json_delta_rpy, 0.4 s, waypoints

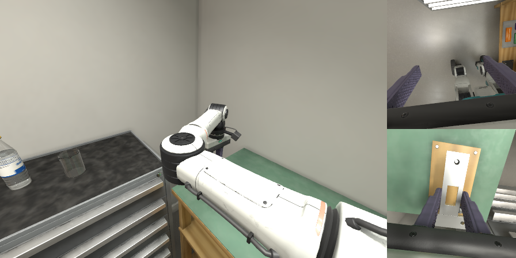R 508 -476 111, 0 1 -100, 2 100 1, 39. L 409 163 319, 0 0 -100, 0 -100 0, 128. Base. Head -40 25. Camera 141 -59 561, 70 -58 -42, -64 -77 0

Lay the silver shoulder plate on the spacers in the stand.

{"right": {"position": {"x": -0.6, "y": -0.7, "z": -6.8}, "grip": 0.00}, "left": {"position": {"x": -0.1, "y": 0.1, "z": 0.0}}, "base": {"forward": -0.1, "left": 0.0, "turn_left": 0.0}}
